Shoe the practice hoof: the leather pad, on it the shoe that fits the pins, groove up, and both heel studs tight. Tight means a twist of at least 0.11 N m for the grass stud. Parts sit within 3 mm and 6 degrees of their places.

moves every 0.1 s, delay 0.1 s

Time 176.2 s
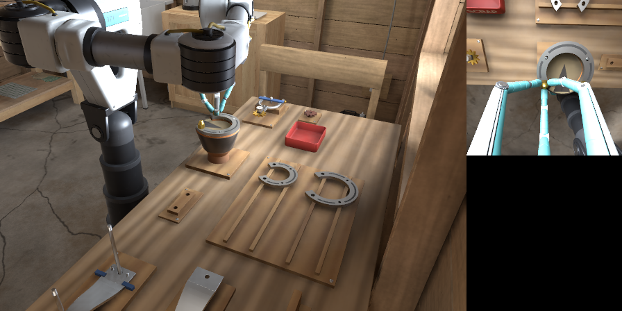C532 R487622505500600501414500450013t500488698i512508699m489506699e488554416

R499499501500551500500
R499498501500539500500t500512496i481489492m518491492
R500498501500533500500
R500498501500531500500
R499499501500530500500i480490492
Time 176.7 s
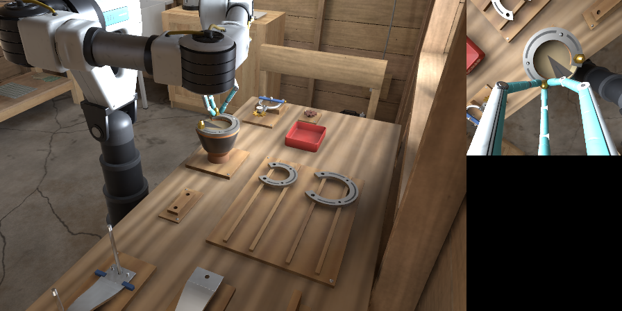C532 R487621505500600500401500512013t500487698i513507699m490507699e488555416

R499499501500530500500t500515495i476489490m519488491
R499499501500530500500t500517494i473489488m521486490
R499499501499530500500t500519493i469488486m523483488e500504500
R499499501499530500500
R499499501500530500500i469490487m521482489
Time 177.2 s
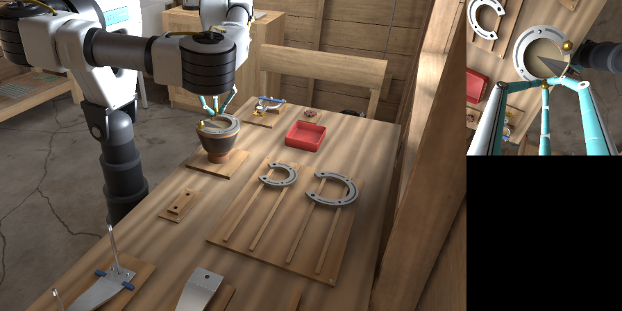C532 R488622505500600500413500549014t500488698i514505699m492509698e488555416

R499498501500529499500i468491487m520481489
R499498500500524500500i467493486m519480489
R498498500500518500500
R499499501500499500500i465494486m518479489
Ri464495486m517477489
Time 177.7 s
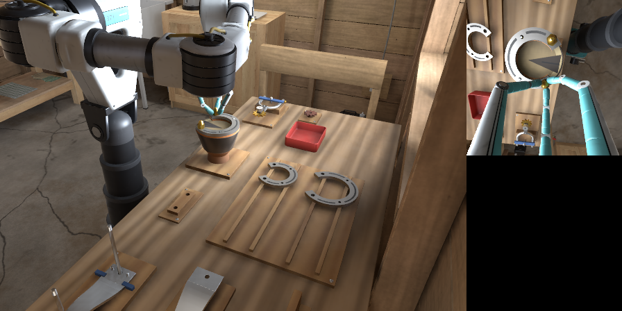C532 R488621505500600500433500574014t500488698i516504699m493510698e488556417

hold
Ri464496486m516476489
hold
Rt500516494i469496488m515481491
Rt500507498i487498496m506491497
Rt500499500i501500500m500501500
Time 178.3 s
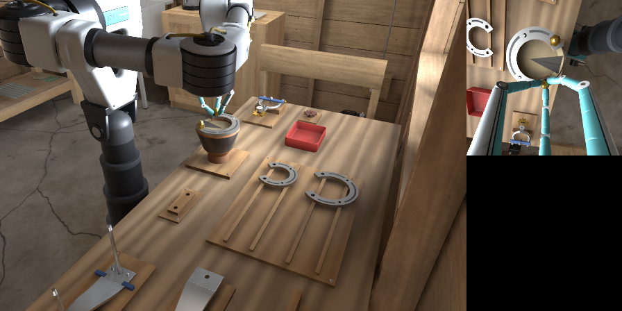C532 R488622505500600500428500569014t500487698i515505699m492509698e488556417

Rt500499500m499501500
Rt500498500i501501500m498500500
Rm498500500
hold
R499497501
R499494501
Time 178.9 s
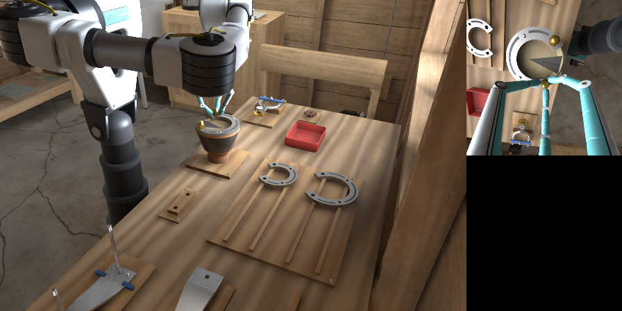C532 R488621505500600500428500569020t500485699i518506700m490511699e488556417

R499486501
R500478501t500499500i501501500
R500466501t500492500i505505500m492503500
R500457501t500486501i509508500m486505501e501472502
R499452501t500487501i508508500m486505501e499457500
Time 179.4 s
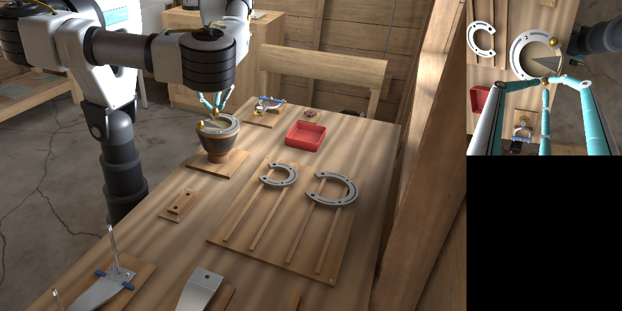C532 R488616505500600500428500570024t500482699i519508700m488511699e488553417

R499452501m491502501e499457500
R499458502t500497500m496501500
R499469502
R499481502
Rm499500500
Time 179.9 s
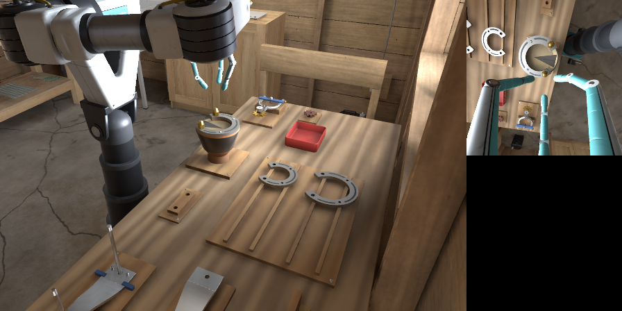C532 R488599505500600500428500570049t500469699i527515700m474516700e488539417

hold
hold
hold
hold
hold
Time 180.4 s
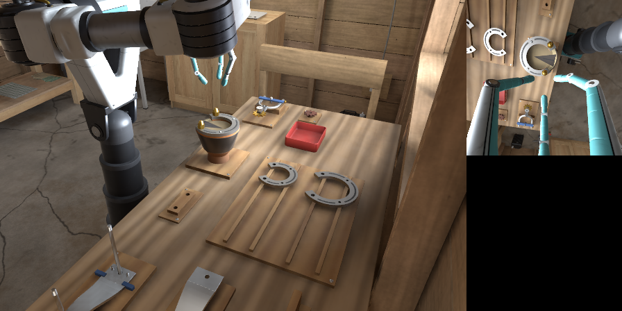C532 R487597505500600500428500569050t500469699i527515700m473516700e488538417

R500500501
hold
hold
R500500501
hold
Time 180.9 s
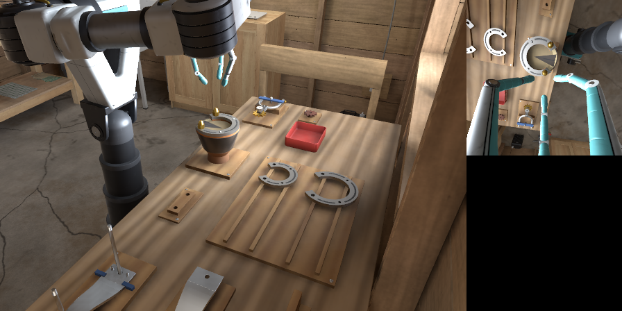C532 R488597505500600500428500570050t500469699i527515700m473516700e488538417

done
